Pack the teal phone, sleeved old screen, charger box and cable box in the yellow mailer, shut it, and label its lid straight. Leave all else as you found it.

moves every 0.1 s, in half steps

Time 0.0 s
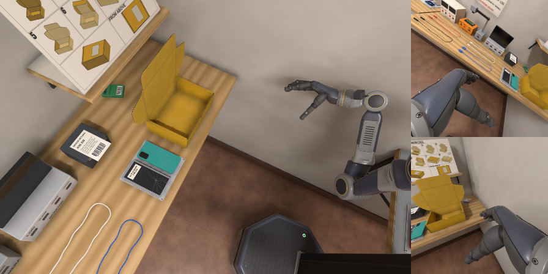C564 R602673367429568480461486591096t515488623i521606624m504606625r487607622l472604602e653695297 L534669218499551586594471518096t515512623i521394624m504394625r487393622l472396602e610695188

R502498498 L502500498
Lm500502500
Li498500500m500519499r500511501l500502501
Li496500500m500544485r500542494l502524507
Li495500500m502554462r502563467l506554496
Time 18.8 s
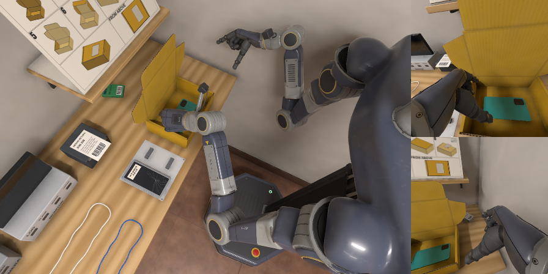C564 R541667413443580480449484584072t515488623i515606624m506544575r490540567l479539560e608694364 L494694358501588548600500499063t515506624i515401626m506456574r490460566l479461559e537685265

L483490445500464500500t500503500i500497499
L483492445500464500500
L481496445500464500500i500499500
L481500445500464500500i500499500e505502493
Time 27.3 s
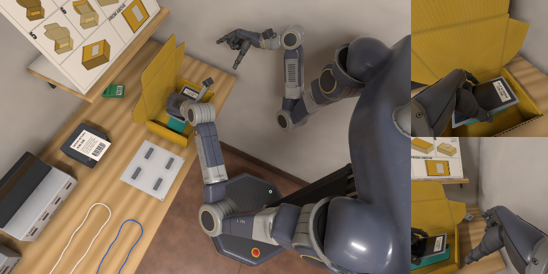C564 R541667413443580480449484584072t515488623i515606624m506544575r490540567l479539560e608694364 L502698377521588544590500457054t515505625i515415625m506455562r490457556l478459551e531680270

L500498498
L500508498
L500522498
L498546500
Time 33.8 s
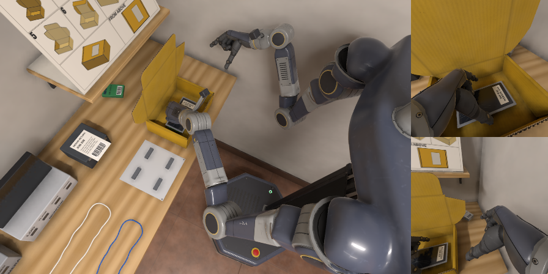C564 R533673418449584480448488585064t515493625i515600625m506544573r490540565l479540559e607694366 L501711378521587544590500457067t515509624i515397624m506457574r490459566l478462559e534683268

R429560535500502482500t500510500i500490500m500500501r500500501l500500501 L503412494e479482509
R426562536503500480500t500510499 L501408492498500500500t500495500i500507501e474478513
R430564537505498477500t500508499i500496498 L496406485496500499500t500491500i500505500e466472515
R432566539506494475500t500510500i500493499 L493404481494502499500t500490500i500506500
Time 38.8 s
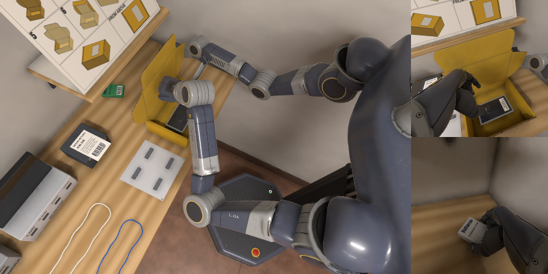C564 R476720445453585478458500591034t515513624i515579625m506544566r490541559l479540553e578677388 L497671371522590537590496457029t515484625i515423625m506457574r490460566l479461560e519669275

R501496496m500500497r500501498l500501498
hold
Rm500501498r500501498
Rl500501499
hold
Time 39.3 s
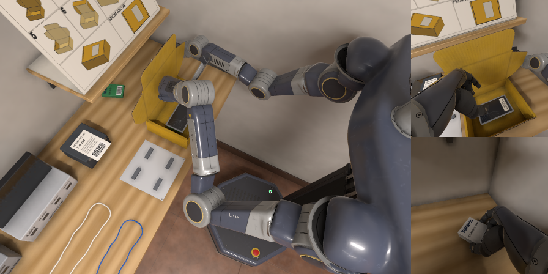C564 R476720445453585478458500591034t515513624i515579625m506545563r490542556l478541551e578677388 L497671371522590537590496457029t515484625i515423625m506457574r490460566l479461560e519669275

R502490498r499502499
R502476498
R513456494498496498500e509498511
R532438484495490491500e516498516
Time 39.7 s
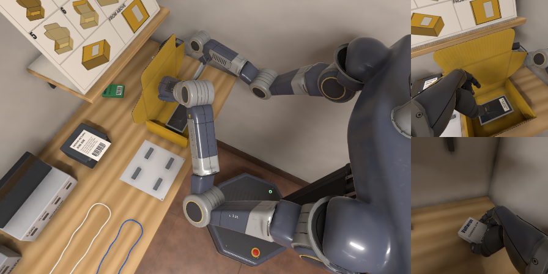C564 R478714444455586476456502590034t515513624i515579625m506545563r490543556l478542551e579677389 L497671371522590537590496457029t515484625i515423625m506457574r490460566l479461560e519669275

R556438475496484485500
R577448468504480486500
R590460462512480486500
R595464459517484482500
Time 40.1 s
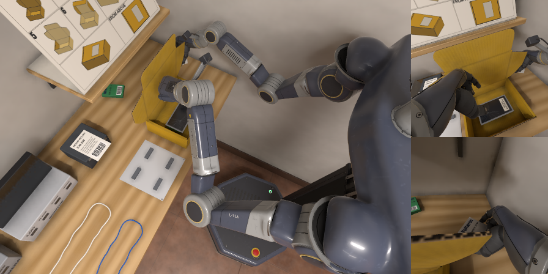C564 R496703437467591476446503584034t515513624i515579625m506545563r490543556l478542551e588682388 L497671371522590537590496457029t515484625i515423625m506457574r490460566l479461560e519669275

R589464452516486484500
R581462441512488489500
R564464428504490499500
R544468413495486507500
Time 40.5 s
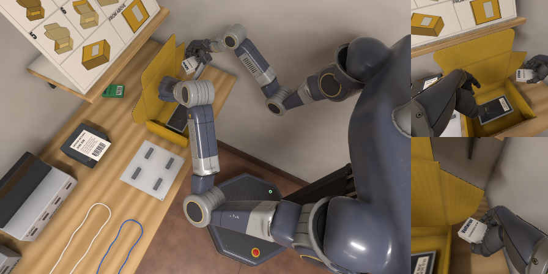C564 R512696424473594480439499579034t515513624i515579625m506545563r490543556l478542551e597689379 L497671371522590537590496457029t515484625i515423625m506457574r490460566l479461560e519669275

R519476404488480511500
R496488400489474509500
R478500396489470509500
R468504395489466507500e506504489
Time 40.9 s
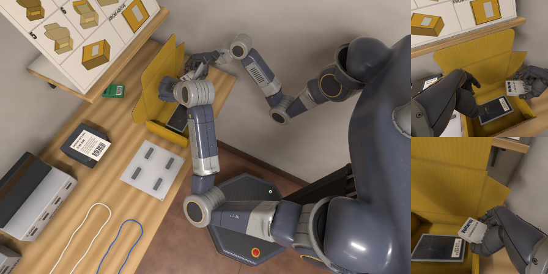C564 R510694402471590467424500566034t515513624i515579625m506545563r490543556l478542551e601692371 L497671371522590537590496457029t515484625i515423625m506457574r490460566l479461560e519669275

R466504396491466507500e503502496
R467504401491466507500
R472504411491470507500
R480502437493480505500
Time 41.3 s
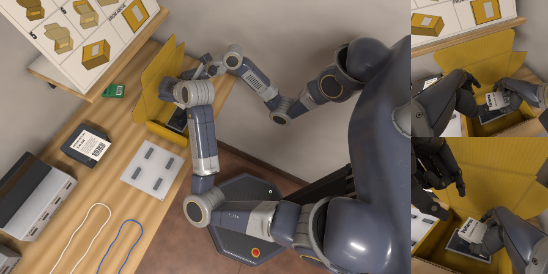C564 R503695381477586455411500546034t515513624i515579625m506545563r490543556l478542551e601692370 L497671371522590537590496457029t515484625i515423625m506457574r490460566l479461560e519669276

R489500462495488503500
hold
hold
hold
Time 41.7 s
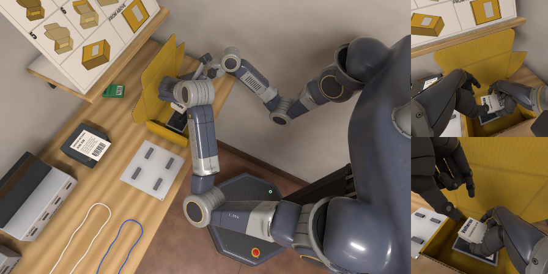C564 R502695378478585453410500543034t515513624i515579625m506545563r490543556l478542551e600692369 L497671371522590537590496457029t515484625i515423625m506457574r490460566l479461560e519669276

R502498498
R502502498
R500514498
R498530500
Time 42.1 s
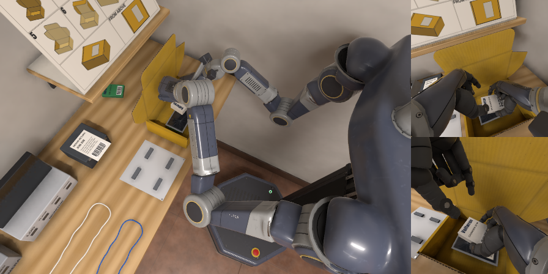C564 R502697378478585453410500543034t515513624i515579625m506545563r490543556l478542551e601693369 L497671371522590537590496457029t515484625i515423625m506457574r490460566l479461560e519669276

R498554500
R498572502500502500500
R498568502
R498552500
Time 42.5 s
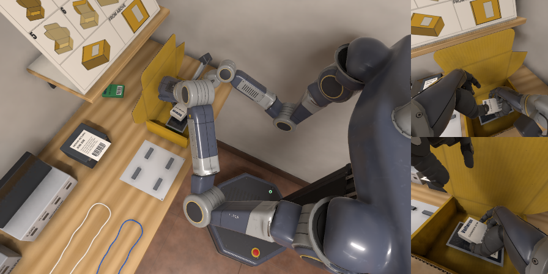C564 R501712379477585453410500544034t515513624i515579625m506545563r490543556l478542551e604694364 L497671371522590537590496457029t515484625i515423625m506457574r490460566l479461560e519669276

R500534498
R502518498t501511499i501488499
R502506498t500504500i500496500
Rt500499500i500501500
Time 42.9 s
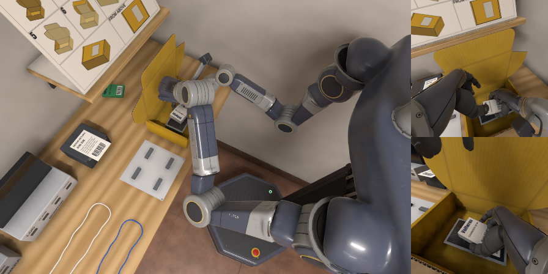C564 R501716379477585453410500544035t515513624i515580626m506545563r490543556l478542551e605694362 L497671371522590537590496457029t515484625i515423625m506457574r490460566l479461560e519669276

Rt500498500i500502500
Rt500497500i500503500
Rt500496500i500504500
Rt500493500i500508500m500499505r500498504l501498502
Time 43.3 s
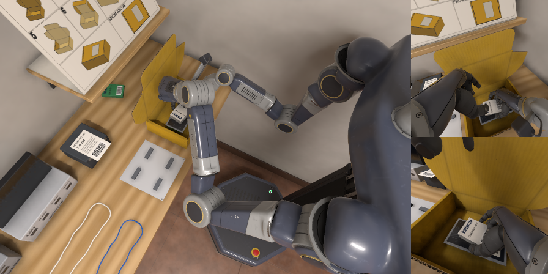C564 R501715379477585453410500544041t514509624i515584626m506545563r490543556l478542551e605694362 L497671371522590537590496457029t515484625i515423625m506457574r490460566l479461560e519669276

Rm500498507r500499503l500499503
Rm500498508r500498507l501498506
Rm500500506r500499504
Rm500501504l500500503
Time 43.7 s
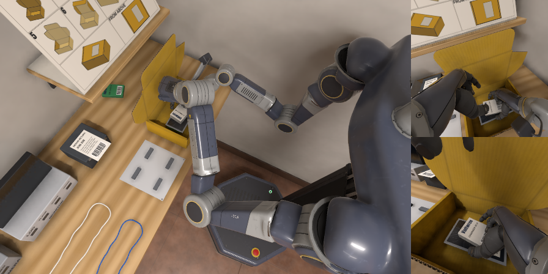C564 R501715379477585453410500544048t515504624i515589626m506543572r490541562l479539557e605694362 L497671371522590537590496457029t515484625i515423625m506457574r490460566l479461560e519669276

Rr500500503l500500502
Rm500500502
Rm500500501
Rr500500502l501500501
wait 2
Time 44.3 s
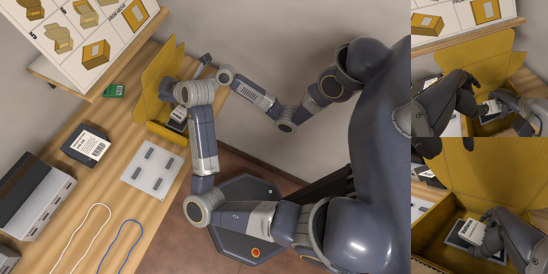C564 R501715379477585453410500544048t514504624i515589626m506544574r490541566l479539560e605694362 L497671371522590537590496457029t515484625i515423625m506457574r490460566l479461560e519669276

R502486498 L506488501498496500500
R502470498 L511474506494490499500
R505446497 L518456513488482498500
R506428497 L526440520484476496500e483434564
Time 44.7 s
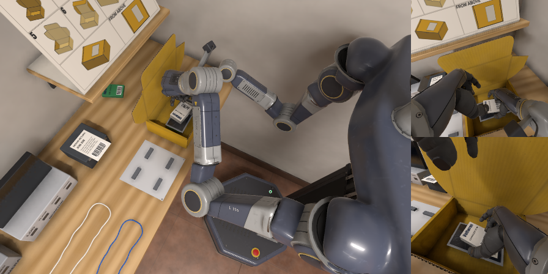C564 R501707378477585453410500544048t514504624i515589625m506544574r490541566l479539560e604694364 L500664373519592534594493466029t515484625i515423625m506457574r490460566l479461560e518664281

R510416499501498504500 L529432522484474496500
R516412498503498510500 L530434520484474498500
R522410501502496516500 L524448513486480498500
R526414502501494520500 L515466506492488499500
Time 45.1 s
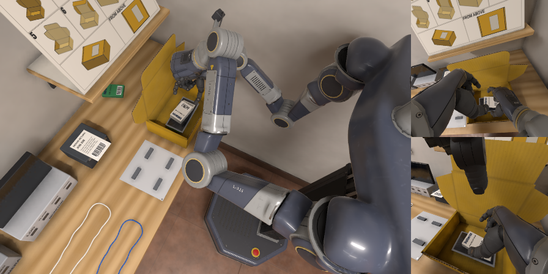C564 R505688379470583454410491542048t515504624i515589625m506544574r490541566l479539560e602693367 L505652377516595527598488484029t515484625i515423625m506457574r490460566l479461560e517649296

R522432501502496516500 L506484501496494499500
R514456500503498510500
R506478499501498506500
hold
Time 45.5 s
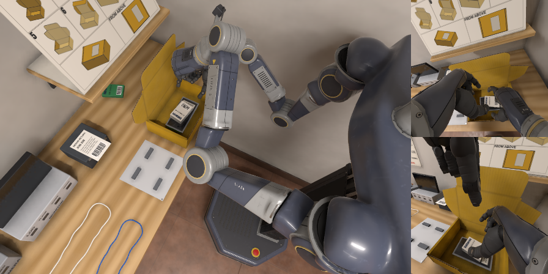C564 R507679380465582454410483540048t515504624i515589625m506544574r490541566l479539560e602693367 L505651377516595526598487486029t515484625i515423625m506457574r490460566l479461560e518647298

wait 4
R500500498 L503498496
hold
hold
hold
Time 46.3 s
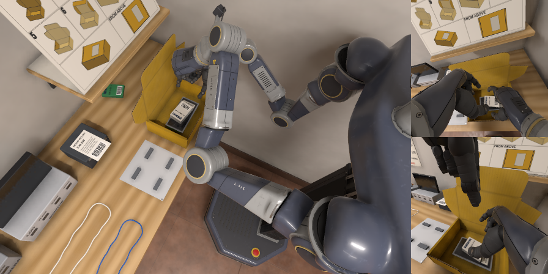C564 R507680380465581454410484540048t515504624i515589625m506544574r490541566l479539560e602693367 L505651377516595526598487485029t515484625i515423625m506457574r490460566l479461560e518647298

B500502497
B501509489
B502518477
B504527465
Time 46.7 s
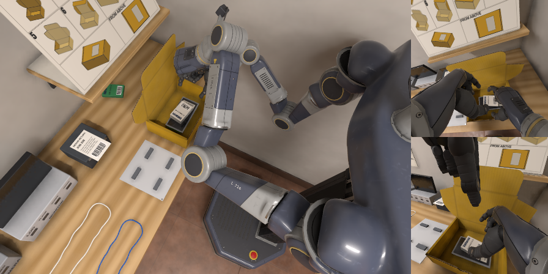C564 R509680380462581456412484545048t515504624i515589625m506544574r490541566l479539560e603693364 L507651378517595525597487481029t515484625i515423625m506457574r490460566l479461560e516647298

R499498492 B505535455
B507543446
B508549438
B509553431
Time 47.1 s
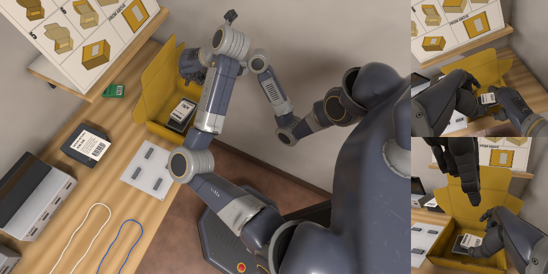C564 R515680379455581463421484559048t515504624i515589625m506544574r490541566l479539560e605693348 L512651377521595521592487464029t515484625i515423625m506457574r490460566l479461560e508647297

B510556427
B511558425
B511558424
B510557426
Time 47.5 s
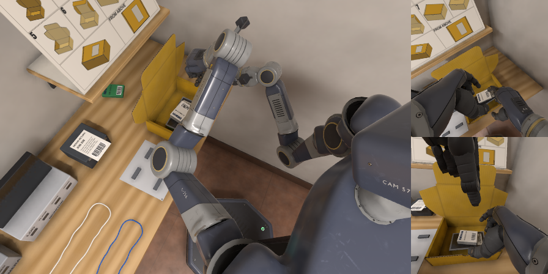C564 R522680377448582474437484576048t515504624i515589625m506544574r490541566l479539560e603693327 L519651376526595516582487444029t515484625i515423625m506457574r490460566l479461560e497647299

B509554430
B509550435
B508544442
B506538451
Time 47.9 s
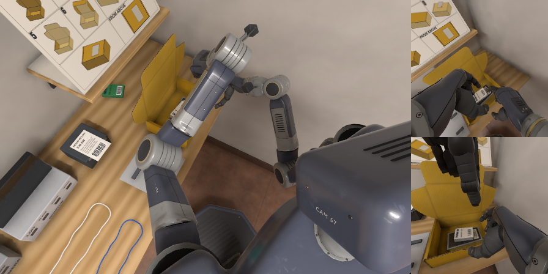C564 R527680374444582485453484586048t515504624i515589625m506544574r490541566l479539560e597693309 L524651373528595511569487429029t515484625i515423625m506457574r490460566l479461560e488647303

B504530461
B503521472
B501512484
hold
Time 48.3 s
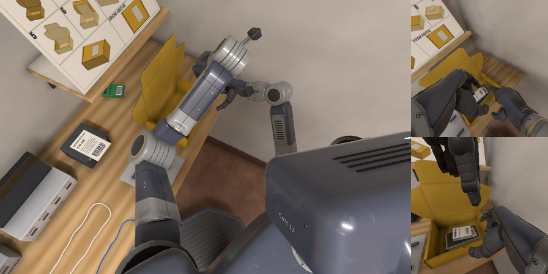C564 R529680373443582489459484590048t515504624i515589625m506544574r490541566l479539560e593693301 L526651372529595509564487424029t515484625i515423625m506457574r490460566l479461560e484647305

hold
hold
hold
hold
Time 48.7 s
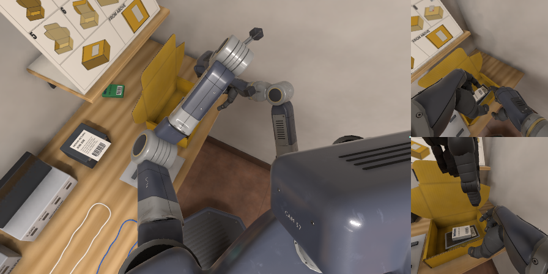C564 R530680373443581489459484590048t515504624i515589625m506544574r490541566l479539560e593693301 L527651372529595509564487424029t515484625i515423625m506457574r490460566l479461560e484647305

hold
R499506496e500508502 L499506496e500508500
R500522498e500522502 L501522496e500522500
R500538498e500536500 L500538498e500538500
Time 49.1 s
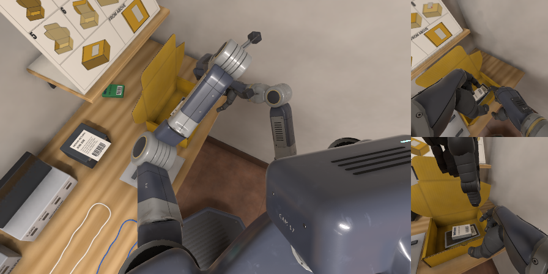C564 R530682373443582489459484590048t515504624i515589625m506544574r490541566l479539560e593695300 L527653372529595509564487424029t515484625i515423625m506457574r490460566l479461560e484649305

R500546498e500542498 L498546498e500546498
R498548498e499542496 L498548498e498546498
R499542496e500540500 L500540498e498540500
R499528496e501538510 L501528496e501532504
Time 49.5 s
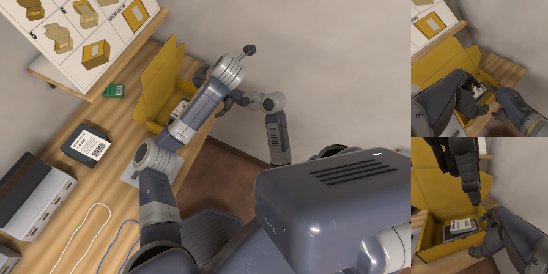C564 R530694373443582489459484590048t515504624i515589625m506544574r490541566l479539560e593705299 L527665372529595509564487424029t515484625i515423625m506457574r490460566l479461560e484659304

R500510498e500522512 Le501518504
hold
hold
hold
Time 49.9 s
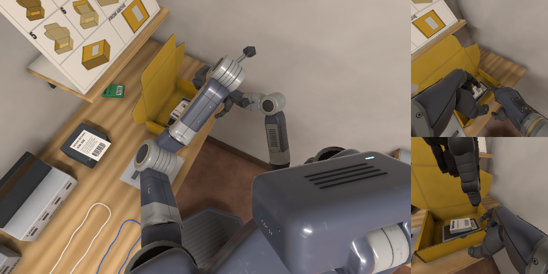C564 R530694373443581489459484590048t515504624i515589625m506544574r490541566l479539560e593708301 L527665372529595509564487424029t515484625i515423625m506457574r490460566l479461560e484661305

hold
L485508490502496498500
L469520478505490497500
L447534462507484493500
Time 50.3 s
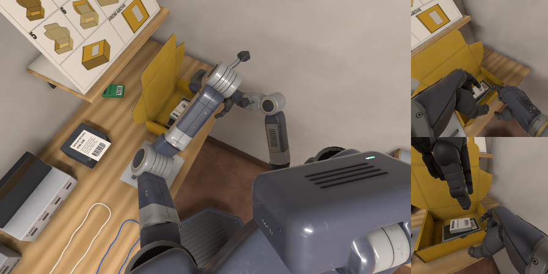C564 R530694373443581489459484590048t515504624i515589625m506544574r490541566l479539560e593708301 L523668369530594512568488427029t515484625i515423625m506457574r490460566l479461560e482665303

L428544452509480491500
L421550447509476491500
L421552445509476491500e455572431
L423552445509476491500e460570422
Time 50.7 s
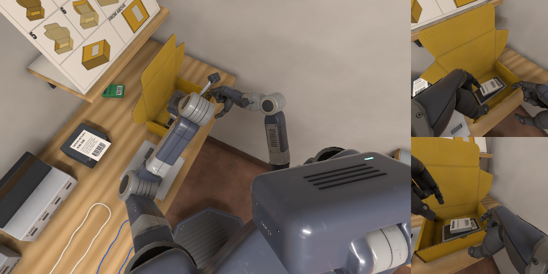C564 R530694373443581489459484590048t515504624i515589625m506544574r490541566l479539560e593708301 L505680358534591525579488440029t515484625i515423625m506457574r490460566l479461560e471681289

L423552447508476489500e472568413
L421552447510476489500e483566405
L421552447509474491500
L422550449509474493500
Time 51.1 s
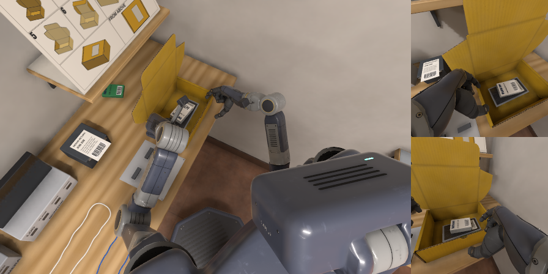C564 R530694373443581489459484590048t515504624i515589625m506544574r490541566l479539560e593708301 L488691348534586539588485455029t515484625i515423625m506457575r490460566l479461560e467696268

L422546453509476495500
L416536462506476503500
L409526475503474510500t500501500i500499500
L404516491501474518500
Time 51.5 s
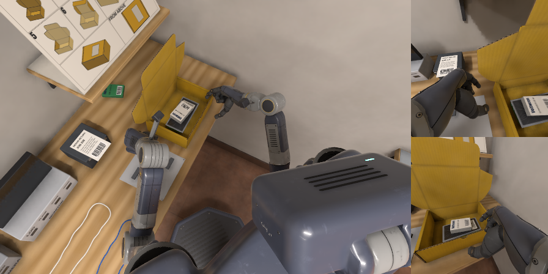C564 R530694373443582489459484590048t515504624i515589625m506544574r490541566l479539560e593708301 L468698341523585548595490472030t515484625i515422625m506457575r490460566l479461560e472704251

L405508503501476522500t500504500i500496500e487498490
L410500522509484519500t500504500i500496500e483494494
L416494541518494517500
L428498557520502513500t500507500i500493500
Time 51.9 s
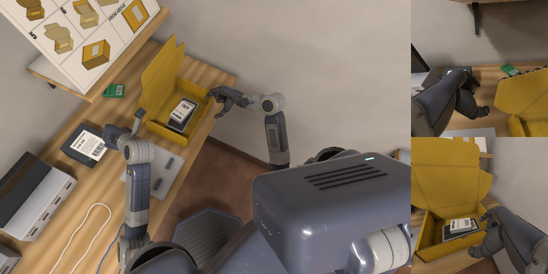C564 R530694373443582489459484590048t515504624i515589625m506544574r490541566l479539560e593707301 L448698348507582556598505480036t515488625i515418625m506457575r490460566l479461560e470704249

L438506570519506509500t500504500i500496500
L450520582516506502500t500510500i500490500
L460532587512508498500t500504500i500496500
L463538590512508498500t500511500i500490500e467474538
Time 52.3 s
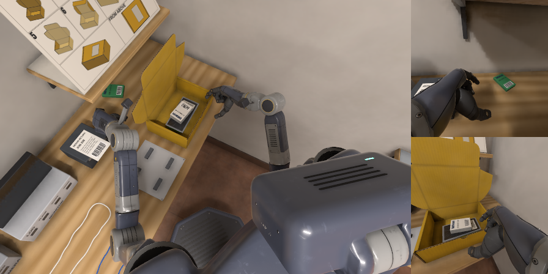C564 R530694373443582489459484590048t515504624i515589625m506544574r490541566l479539560e593707301 L437704367509577564597509476049t515497625i515409626m506457575r490460566l479461560e465701254

L463538590511508495500t500505500i500495500
L466538588511508495500t500512499i500489499
L468534584511508495500t500506500i500495500
L477526565509506495500t500508498i500493498
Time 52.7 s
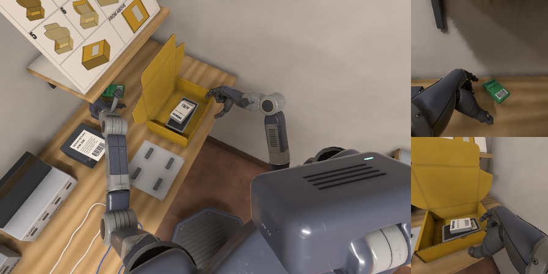C564 R530694373443582489459484590048t515504624i515589625m506544574r490541566l479539560e593708301 L429712386516572568595507470066t515508624i515398625m506457575r490460566l479461560e459694265

L486516542
L495506520
hold
L502498500
L502498500
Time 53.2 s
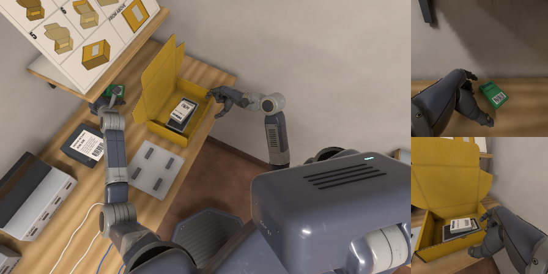C564 R530694373443582489459484590048t515504624i515589625m506544574r490541566l479539560e593708301 L427714390516571569595507470071t515512623i515395623m506457575r490460566l479461560e458691269

hold
hold
hold
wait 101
L502500512498498498500
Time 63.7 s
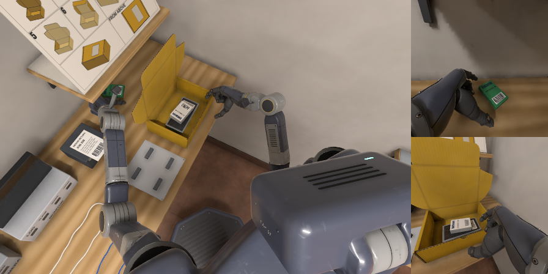C564 R530694373443582489459484590048t515504624i515589625m506544574r490541566l479539560e593708301 L427714390516571569595507470071t515512623i515395623m506457575r490460566l479461560e458691269

L504502531494496497500
L501508549488492496500
L500512559487488494500
L502516547488490496500
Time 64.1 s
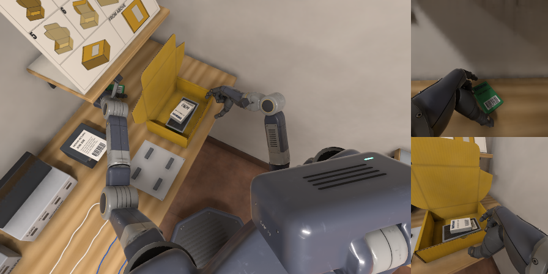C564 R530694373443582489459484590048t515504624i515589625m506544574r490541566l479539560e593708301 L427716400515575565597501475071t515512623i515395623m506457575r490460566l479461560e459681282

L502522529492494499500
L501520510
L500514500500498500500
L501508496
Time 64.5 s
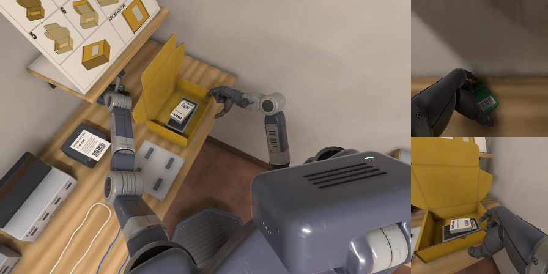C564 R530694373443582489459484590048t515504624i515589625m506544574r490541566l479539560e593708301 L428721404514577562598500478071t515512623i515395623m506457575r490460566l479461560e462676289

L501502496
hold
Lt500491502i500510502
Lt500490502i500511502
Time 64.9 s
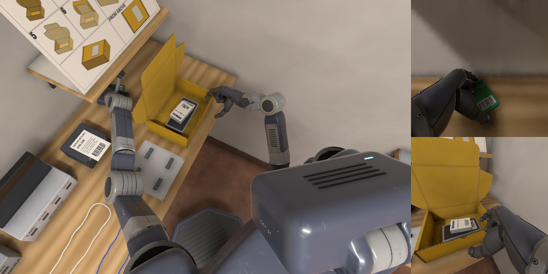C564 R530694373443582489459484590048t515504624i515589625m506544574r490541566l479539560e593708301 L428721404514577562598500478064t515508624i515401625m506457575r490460566l479461560e462676289

Li500509501
Lt500497500i500501500
Lt500495501i500506501m500500499r500500499
Lt500489502i500512502m500500497r500500497l500500497
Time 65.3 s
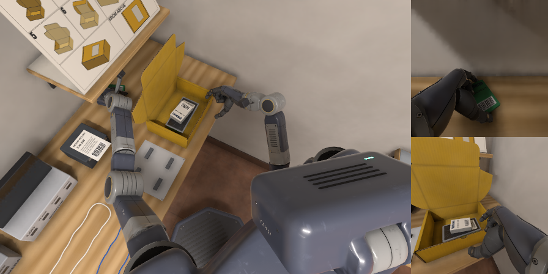C564 R530694373443582489459484590048t515504624i515589625m506544574r490541566l479539560e593708301 L428721404514577562598500478059t515505624i515404625m506457574r490459566l479461559e462676289

Lt500485502i501517502l501500497
Lt500485502i501515502m500500497r500500497
Lt500485501i501515501m500500497r500500497l501499498
Lm500500497r500500497l500500498
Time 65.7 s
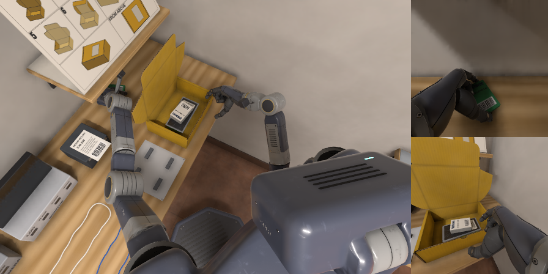C564 R530694373443582489459484590048t515504624i515589625m506544574r490541566l479539560e593708301 L428721404514577562598500478057t515503625i515406626m506456570r490460562l479460556e462676289

Lm500500497r500500497l500500498
Lm500500497r500500497l500500498
hold
Lm500500497r500499497l500499498
L502498498
hold
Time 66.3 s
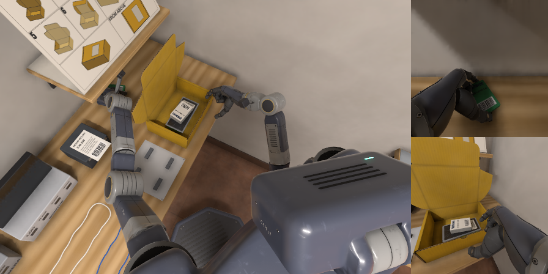C564 R530694373443582489459484590048t515504624i515589625m506544574r490541566l479539560e593708301 L428721404514577562598500478056t515503624i515406626m506456565r490459557l479459552e462676289

Lm500499498r499499499l500499499
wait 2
L500486498t500486502r500499499
L501474492502502500500
L500468468508506503500e474534454
